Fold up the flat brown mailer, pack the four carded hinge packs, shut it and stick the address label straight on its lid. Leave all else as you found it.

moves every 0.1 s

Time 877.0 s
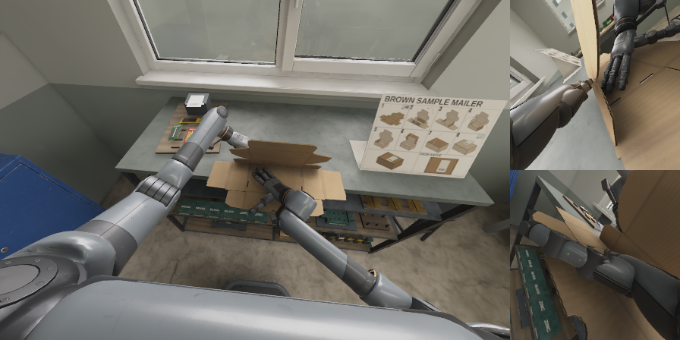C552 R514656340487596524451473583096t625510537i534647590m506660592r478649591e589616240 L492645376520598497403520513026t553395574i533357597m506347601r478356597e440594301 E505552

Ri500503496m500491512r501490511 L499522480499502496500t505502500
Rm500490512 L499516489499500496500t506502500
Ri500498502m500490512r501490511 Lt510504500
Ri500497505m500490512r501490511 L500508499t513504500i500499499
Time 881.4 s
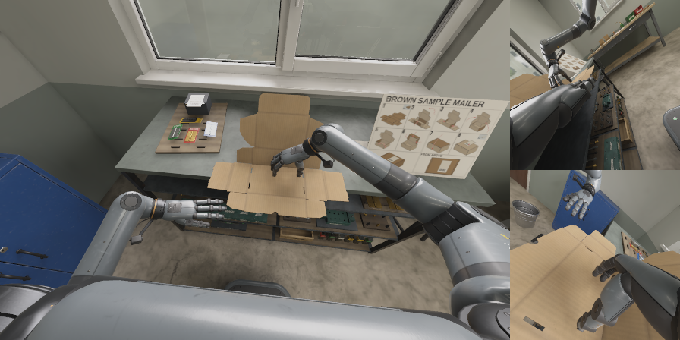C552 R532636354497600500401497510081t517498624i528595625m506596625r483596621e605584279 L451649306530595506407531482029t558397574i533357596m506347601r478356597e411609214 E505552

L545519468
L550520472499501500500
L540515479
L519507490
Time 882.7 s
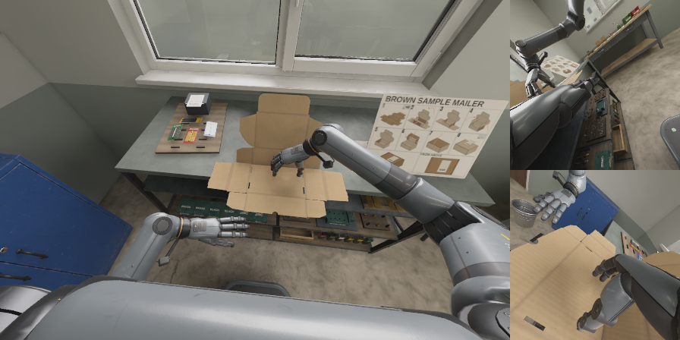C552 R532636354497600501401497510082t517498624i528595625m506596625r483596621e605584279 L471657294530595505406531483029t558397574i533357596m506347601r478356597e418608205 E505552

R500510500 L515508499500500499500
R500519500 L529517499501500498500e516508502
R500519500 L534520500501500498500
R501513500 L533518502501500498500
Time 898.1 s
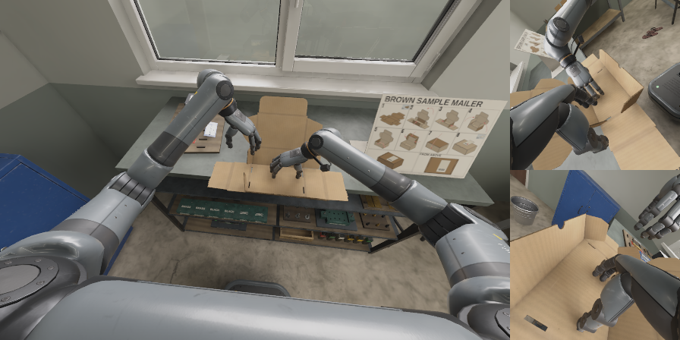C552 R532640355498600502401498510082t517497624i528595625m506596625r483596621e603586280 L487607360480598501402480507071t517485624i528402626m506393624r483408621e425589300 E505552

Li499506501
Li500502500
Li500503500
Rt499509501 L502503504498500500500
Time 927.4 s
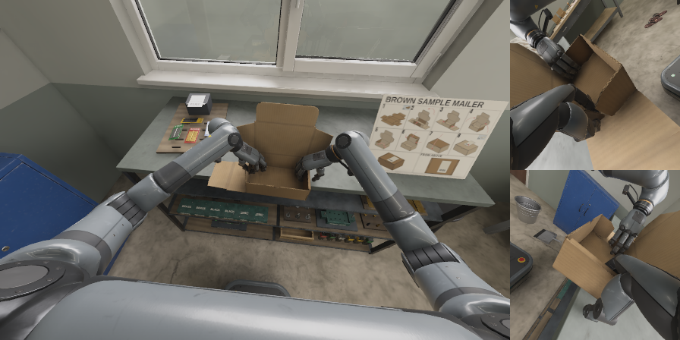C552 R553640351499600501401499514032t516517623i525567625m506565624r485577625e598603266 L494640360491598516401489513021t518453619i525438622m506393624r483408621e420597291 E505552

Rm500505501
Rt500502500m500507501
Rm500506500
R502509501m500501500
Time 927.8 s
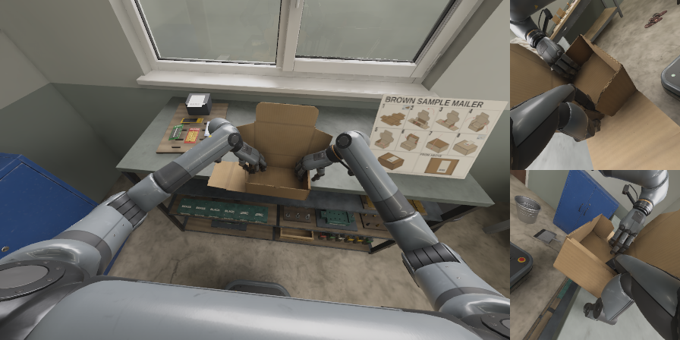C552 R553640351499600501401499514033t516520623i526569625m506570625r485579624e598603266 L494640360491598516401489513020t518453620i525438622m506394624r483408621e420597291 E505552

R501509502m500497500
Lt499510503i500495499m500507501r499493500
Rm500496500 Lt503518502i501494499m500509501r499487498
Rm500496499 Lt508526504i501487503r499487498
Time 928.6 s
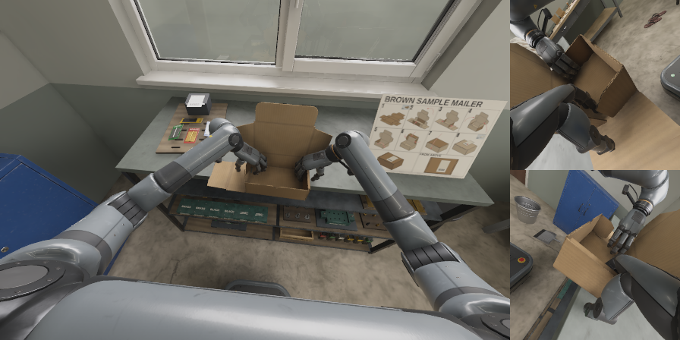C552 R553640351499600501401499514031t516520623i525568625m506567625r485579624e598603266 L494640360490598515401488513072t524498625i526424624m506395623r481386616e420597291 E505552

Rm500498498 Lt496519496i501487500r499487494
Rm500499499 Lt497515496i501487500r499488493
R503509501m500501500 L498512500t497514495i501487500m500506501r499488492
Rm500502501 Li501487500r499490493
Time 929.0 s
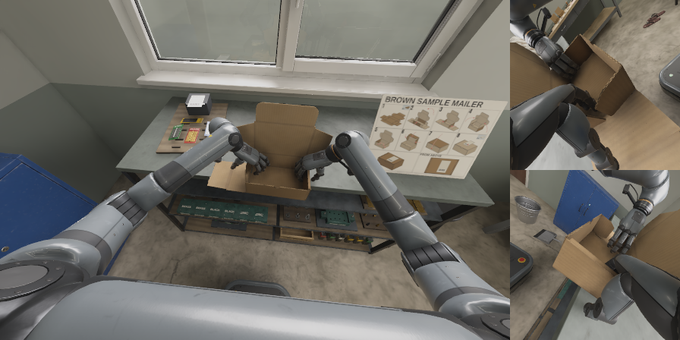C552 R553640351499600501401499514031t516520623i525568625m506567624r485579624e598603266 L494640360490598515402488513092t519519620i527420623m506400623r480371608e420597292 E505552

Rm500502502 Li501487500
Rm500502502 Li501487500r500495497
R502507501t501501501i500499500m500498500r501488497 L498509499i501487500r500496497
R502495502t501504501 L498492497r500496497
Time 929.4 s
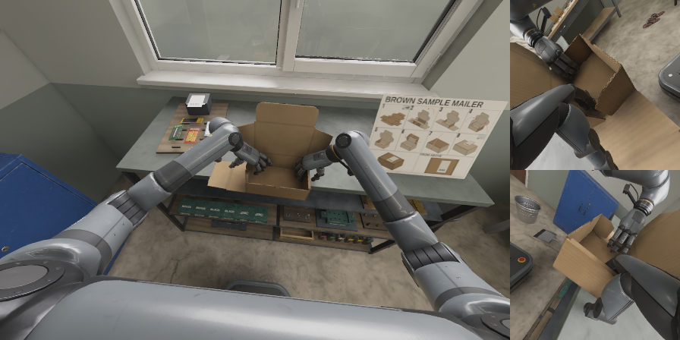C552 R553640351499600501401499514031t516521623i525568625m506569625r485577624e598603266 L493640360489598515402487513096t518524617i527418623m506401624r479362603e420597292 E505552

R502479502 L498472495i501487499r500496497
R501456501t500505500 L499455496i501487498
R498444499t500502499i500498499 L497451493t500502499i500497500r500497497
R487449500502500500500t500505499i500496499m500498499 L493456489499498500500i500503502r500497497
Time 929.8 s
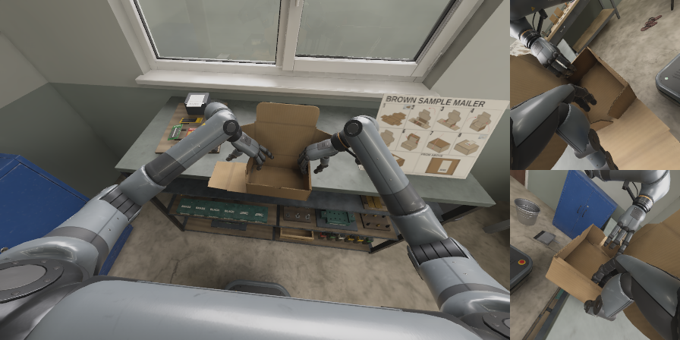C552 R553624351500600501401500514025t517525623i525567625m506567625r486567621e600599268 L492624356487598514402485514096t518524617i528401622m506404624r478358599e417593293 E505552

R473466503503500500500t500501500i500501500m500501500 L488466486499496498500i499506503
R459486507505500499500i500501500m500501500 L476485476498492494500t500502499
R452504507506500499500 L463502465496489490500i500500501
R463523504 L455511459496487489500i500497500e460519437
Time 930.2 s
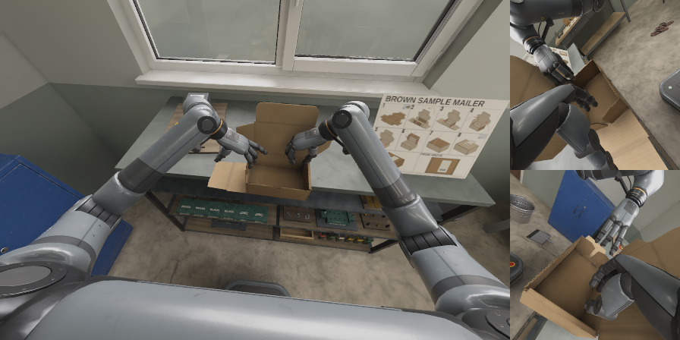C552 R538616353501600507401500514024t517526623i525567624m506567624r486567621e595598273 L482616346494599511400493503096t518525617i528406625m506404624r478356597e406594282 E505552

R481538501502500500500 L454513457496486489500i500496500e465516428
R496548500 L458515457495485488500i500496500e472511422
R502549499501500500500 L460517458496485488500i500497500e480507418
R502538499 L463524461497486489500i500498500e491505418
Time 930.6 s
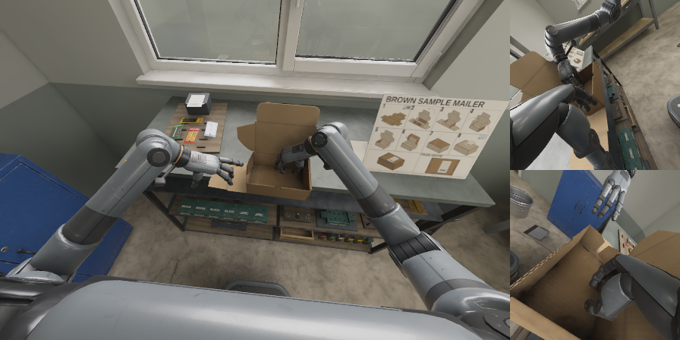C552 R533632354501600509401500514024t517526623i525567624m506567624r486567621e592604270 L467620330508599506402509484096t518525617i528402625m506404624r478356597e394600249 E505552

R500525499 L466533465499486490500e502503421
R499517500 L472543469501487491500e513503426
R500514500 L479551472502487491500
R502515500i500502501 L484555476503487491500
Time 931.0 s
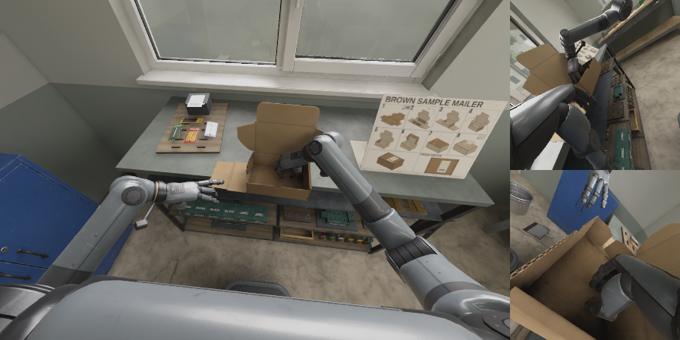C552 R533640355501599510401500514024t516525623i525565624m506567624r486567621e592605269 L454638314523597511411525463096t518525617i528400625m506404624r478356597e400601218 E505552

Ri500503501 L485554480503487493500
Rt501505500i500501501m500499500 L491535488501492496500
Rt501508498i500499500m500498499 L497513497
hold
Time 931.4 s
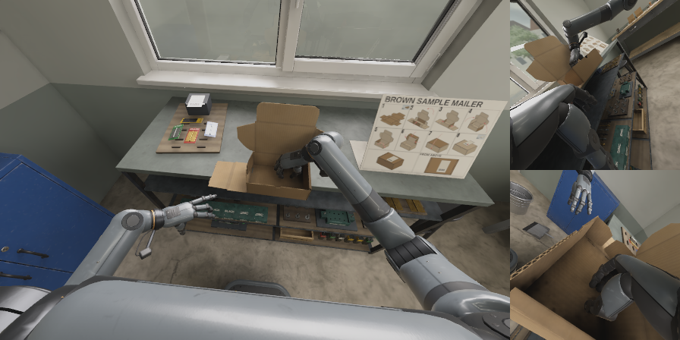C552 R533640355501599510401500514024t516526623i525565624m506567624r486567621e591605270 L449652308528594517418533453096t518525617i528400625m506405624r478356597e407601206 E505552

hold
Rt501506499
Rt501506499m500499500
Rt501507499 L501499502
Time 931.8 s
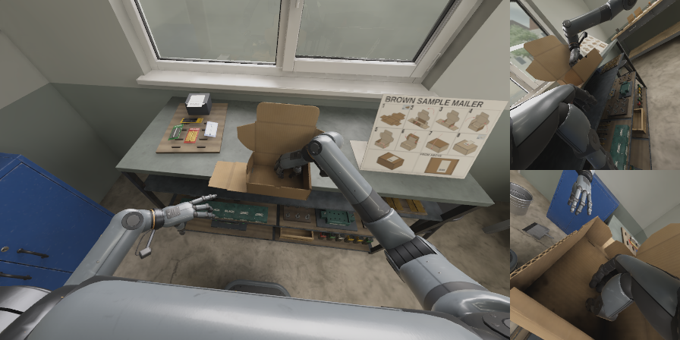C552 R533640355501599510401499514019t516529622i525564623m506565623r486567621e591605269 L449652308528595517418533453096t518526616i528400625m506405624r478356597e406601206 E505552

Rt501506499
L500500502
Rt501503500
Rt501501500i500501501
Rt501500500m500501500 L502503503
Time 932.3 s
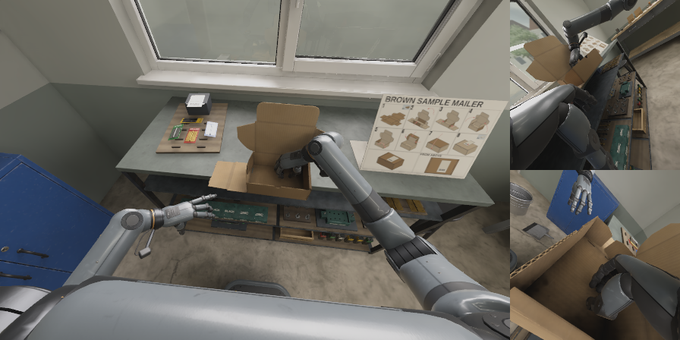C552 R533640355500599510401499514017t516531622i525564623m506565623r486567621e591605269 L449652308528595517418533453096t518526616i528400625m506405624r478356597e406601206 E505552

Rt501499501m500501501 L509514508500499499500
Ri500502502 L517525515
L520526519500499499500
Ri500502501 L520519521500499499500
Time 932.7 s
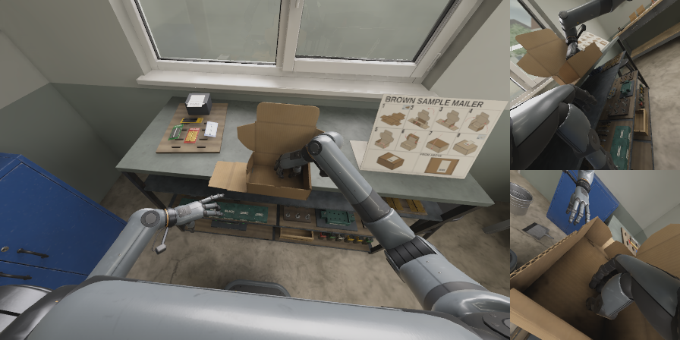C552 R533640355500599510401499514017t516531623i525563623m506566624r486567621e591605269 L455660313529594517419534452096t518526616i528400625m506405624r478356597e409606211 E505552

Rt501498501 L519511522
Ri500503501m500501500 L518504524
Rt501497501 L516499524
Ri500503501 L513494521500502501500
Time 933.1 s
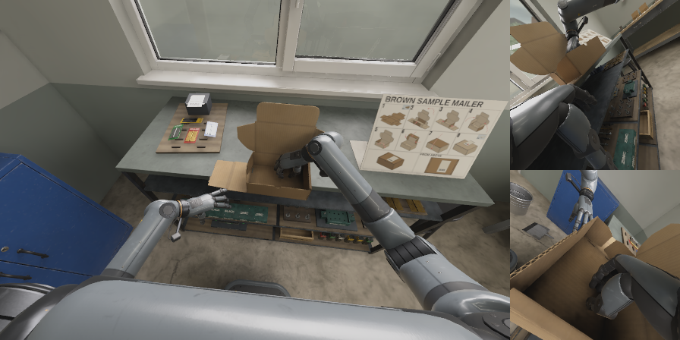C552 R533640355501599510401499514017t516531623i525563623m506567624r486567621e591605269 L463662323530594517419535452096t518526616i528400625m506405624r478356597e411611220 E505552

L507484515499505501500
L500475510499508502500e491498516
Rt501496501 L499471509499509503500
L503472511498509504500r500499499
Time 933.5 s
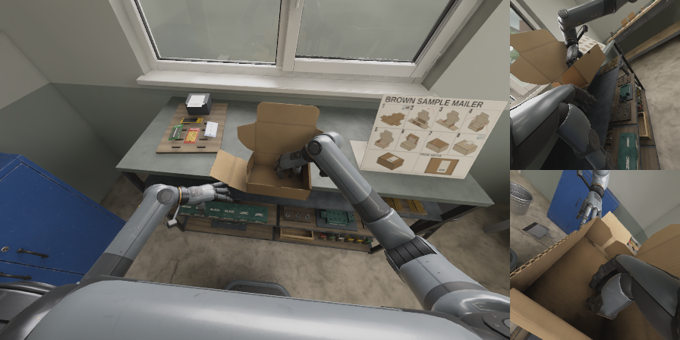C552 R533640355501599510401499514018t516531623i525563623m506567624r486567621e591605269 L464653326529595513414532460096t518526616i528400625m506405624r478356598e408611228 E505552

L509475515498506503500r500498498
L515478518499504502500r500496496
L520482520r499495494
L522486521500501499500r499494492
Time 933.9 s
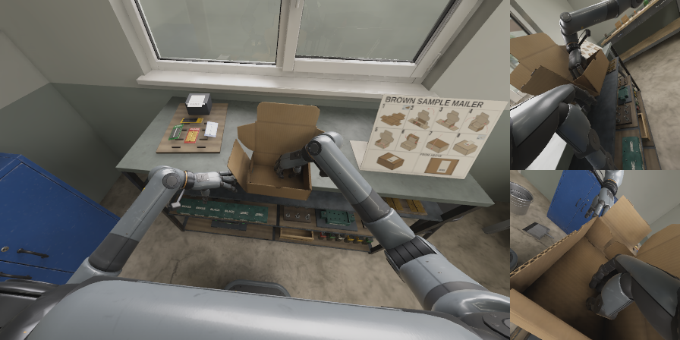C552 R533640355501599510401500514018t516531623i525563623m506567624r486567621e591605269 L470643334526596510410528466096t518526616i528400625m506405624r478355597e407611240 E505552

L522489521501498495500r500496495
L520490519502496492500r500496495
L515484514500497492500r500496495
L510476510498498492500r500496495
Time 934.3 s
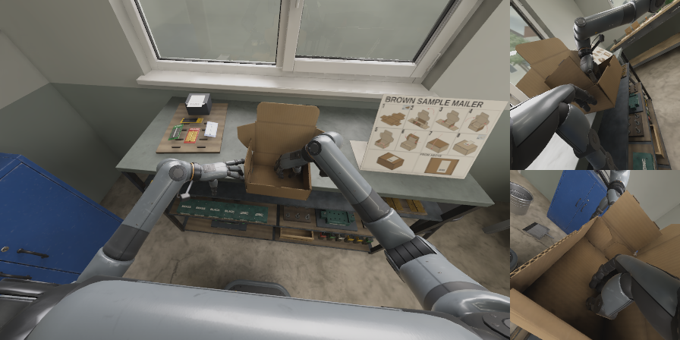C552 R533640355501599510401499514018t516531623i525563623m506567624r486567621e591605269 L477636340536593511415537462096t518526616i528400625m506405624r478352593e410613246 E505552

L508471508497499492500r500497495
L507471507496499492500r500497495
L507471507496499492500i500496499r500503504
L510473507496499493500i501493498r501506507
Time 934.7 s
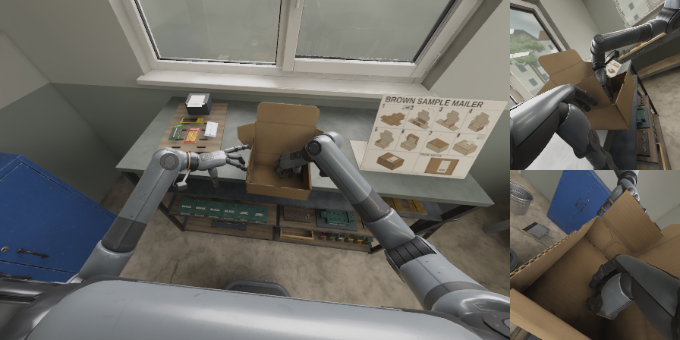C552 R533640355501599510401500514018t516531623i525563623m506567624r486567621e591605269 L480623342546588508421545459096t518526616i528403626m506405624r478351591e411613250 E505552

L519479507499498500500r501506508e507502513
L527487507502497508500i501494498
L532495507503497513500i501494498
L533501508505497517500i500496498
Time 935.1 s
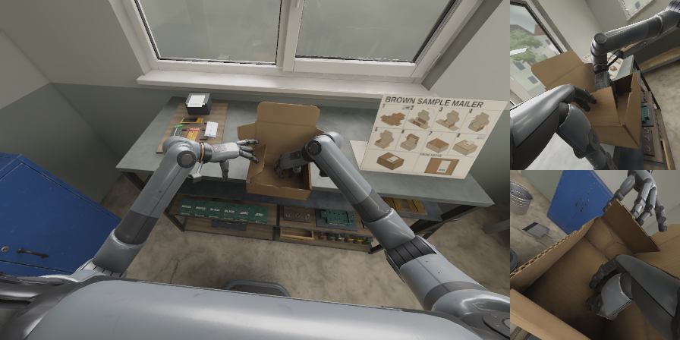C552 R533640355501599510401500514018t516531623i525563623m506567624r486567621e591605269 L490617345535593511418536456096t518526616i529397624m506405624r478356597e414613257 E505552

L531509508507499520500i500498499
L527516508507502522500i500502501
L516522510505507522500i499506502
L504524512502513519500i499508503
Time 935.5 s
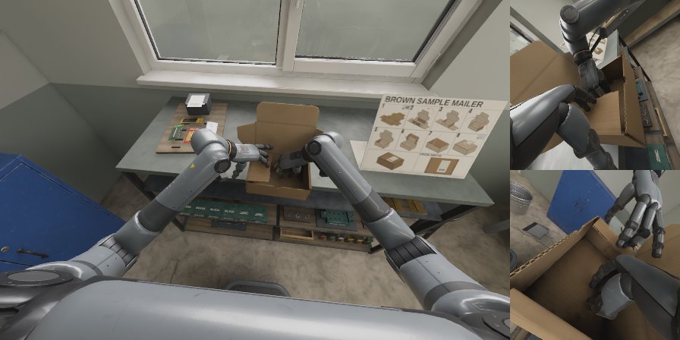C552 R533640355501599510401499514018t516531623i525563623m506567624r486567621e591605269 L498624348506598518407513464096t518526616i529399625m506405624r478356597e417611270 E505552

L496521515497518514500i499510503
L494516518494521509500i500503501
L495511520491522504500i500498499
L496508520490521502500i501494498
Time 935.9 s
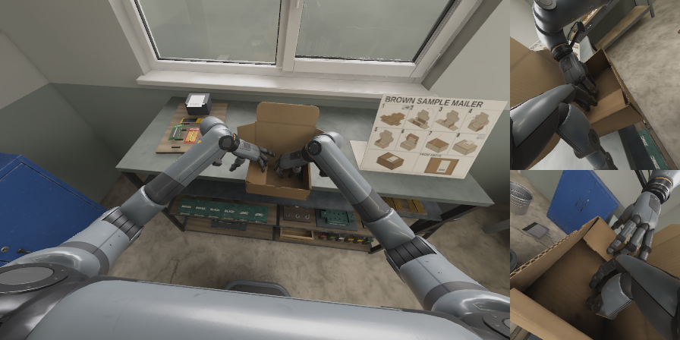C552 R533640355501599510401499514018t516531623i525563623m506567624r486567621e591605269 L496629354500600508400501495096t518526616i528402626m506404624r478356597e418603284 E505552

L495508519491519501500i501494498
L493510517492515500500
L495508512495508500500i500500499
Li500502501
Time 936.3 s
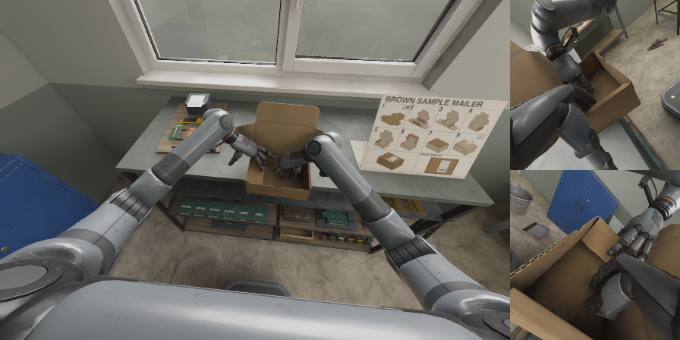C552 R533640355501599510401499514018t516531623i525563623m506567624r486567621e591605269 L494632359501600500401501513096t518526616i529399624m506402624r478356597e422597293 E505552

hold
hold
Lt499492504i500504501m500501501r501511510
Lt499481508i499514503m500500501
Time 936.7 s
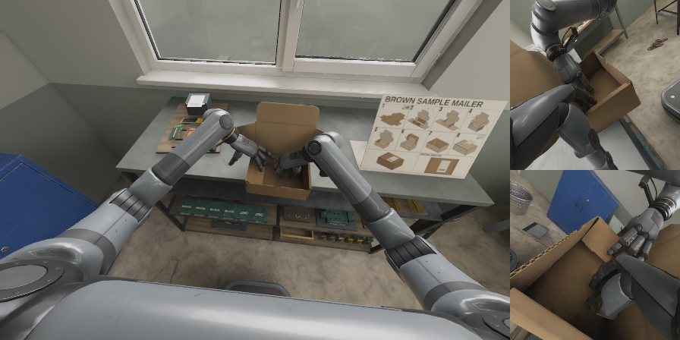C552 R533640355501599510401499514018t516531623i525563623m506567624r486567621e591605269 L494632359501600500401501513096t517523618i528400625m506402624r479361602e423597293 E505552

Lt497480506r501511510
Lt497471506i500498499r501512509
Lt497468504m500512500r501512508
Lt499469502m500513500r501512508
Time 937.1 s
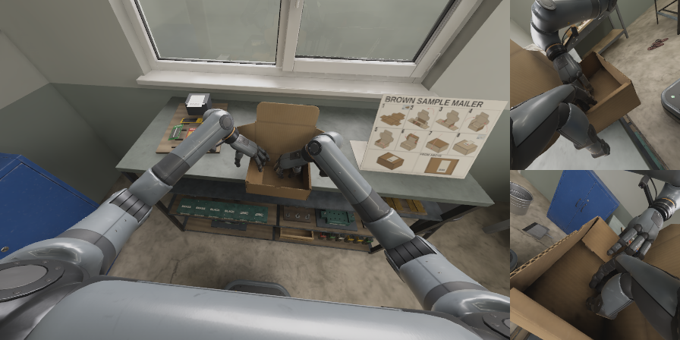C552 R533640355501599510401499514018t516531623i525563623m506567624r486567621e591605269 L494632359501600500401501513070t514489626i528401625m506404625r480376613e423597293 E505552

Lt502471500i500504501m500508503r501513507
Lt504470496i499514502m500514499r501513506
Lt506470493m500514499r501513505
Lt505475491i499514501r501514504
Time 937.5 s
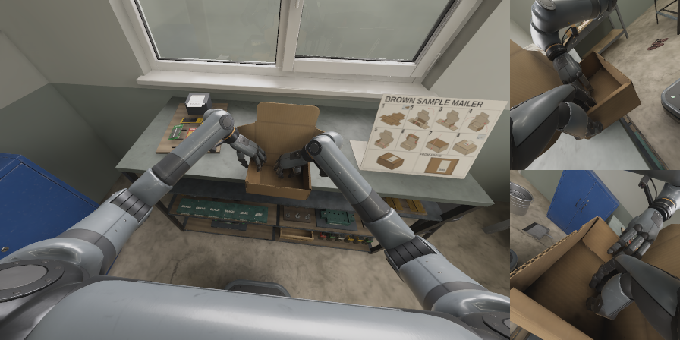C552 R533640355501599510401499514018t516531622i525563623m506567624r486567621e591605269 L494632359501600500401501513025t518455622i527412627m506414625r482391620e423597293 E505552

Lt504483492i499514500r501514504
Lt504483491i499514500r501514503
Lt505481488i499514499m500506499r501514502
Lt505480488i499506499m500513497r500500499
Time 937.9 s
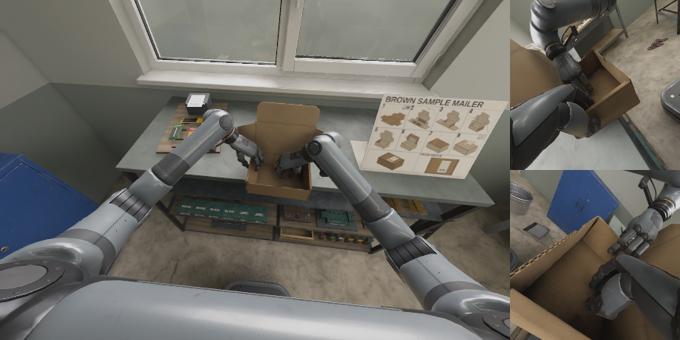C552 R533640354501599510401500514018t516531623i525563623m506567624r486567621e591605269 L494632359500600500401501513016t519450620i527418627m506418625r483408624e423597293 E505552

Lt505477485i499513499m500510499r501509500
Lt506474483r501514500
Lr501514500
Lr501514499
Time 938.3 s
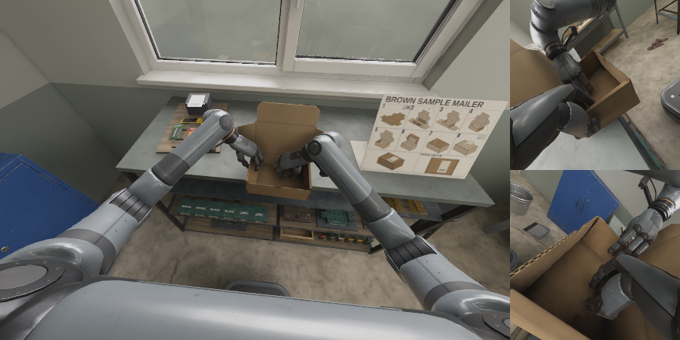C552 R533640354501599510401500514018t516531623i525563623m506567624r486567621e591605269 L494633359501600500401501513015t519450620i527418627m506418626r484418624e423597293 E505552

Lr501513498
Lr501513498
Lm500509499r501513498
Lr501513498
